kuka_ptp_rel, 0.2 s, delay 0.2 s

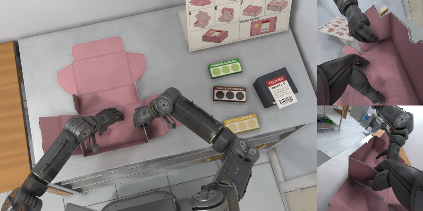R joints 28 37 -47 94 77 -69 -54, 423 -113 38, -7 0 -100, 4 100 0, 0, tips 14 36 104, 18 45 106, 8 46 106, -11 38 103, -24 40 92. L joints 27 23 -53 91 49 -53 -22, 458 8 13, 3 -3 -100, -41 91 -3, 81, tips 13 11 102, 18 -89 104, 4 -90 105, -10 -90 102, -24 -88 86. Torso joints 798. Base. Camera 83 -89 1402, 28 -7 -96, -23 -97 0

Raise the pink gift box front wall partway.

R: PTP_REL {A1 0.04, A2 -0.14, A3 -0.18, A4 -0.39, A5 0.02, A6 0.21, A7 -0.24}
L: PTP_REL {A1 0.06, A2 0.02, A3 0.03, A4 0.03, A5 0.05, A6 -0.07, A7 0.00}
L: GRIP(72.4)
